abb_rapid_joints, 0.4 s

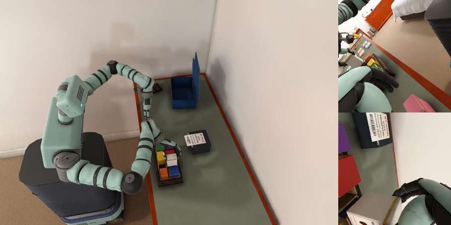R joints 101 54 -71 107 99 -140 106, 596 -198 920, 0 -62 -78, 100 0 0, 47, tips 13 10 104, 20 69 105, 5 69 105. L joints 86 72 -60 104 142 -79 -27, 506 152 882, 0 0 -100, 11 99 0, 55, tips 12 -5 105, 20 -72 106, 5 -74 105. Torso joints 127. Base. Camera 478 -786 1956, 12 65 -75, 98 -18 0
T_ROB_R: MoveAbsJ [100.8,54.0,-71.3,106.6,99.4,-139.5,106.4], vmax, fine, tool0;
T_ROB_R: g_MoveTo 47.0;
T_ROB_R: Set_thumb [12.7,9.6,104.4];
T_ROB_R: Set_index [19.6,69.2,105.2];
T_ROB_R: Set_middle [5.4,69.1,105.3];
T_ROB_L: MoveAbsJ [86.0,71.7,-60.0,104.3,141.7,-78.6,-26.9], vmax, fine, tool0;
T_ROB_L: g_MoveTo 55.0;
T_ROB_L: Set_thumb [12.3,-5.4,104.7];
T_ROB_L: Set_index [19.6,-72.5,105.7];
T_ROB_L: Set_middle [5.0,-73.6,105.1];
Set_torso [126.8];
Set_base [0.0,0.0,0.0];

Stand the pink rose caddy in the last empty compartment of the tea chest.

T_ROB_R: MoveAbsJ [100.8,54.0,-71.3,106.6,99.5,-139.6,106.4], vmax, fine, tool0;
T_ROB_R: g_MoveTo 32.2;
T_ROB_R: Set_thumb [14.0,32.5,100.5];
T_ROB_R: Set_index [18.7,58.4,104.2];
T_ROB_R: Set_middle [4.9,57.7,103.3];
T_ROB_L: MoveAbsJ [83.1,70.2,-60.7,104.2,137.5,-75.8,-27.8], vmax, fine, tool0;
T_ROB_L: g_MoveTo 55.2;
T_ROB_L: Set_thumb [12.2,-5.3,104.6];
T_ROB_L: Set_index [19.6,-72.7,105.6];
T_ROB_L: Set_middle [5.0,-73.7,105.1];
Set_base [-0.1,0.0,0.0];
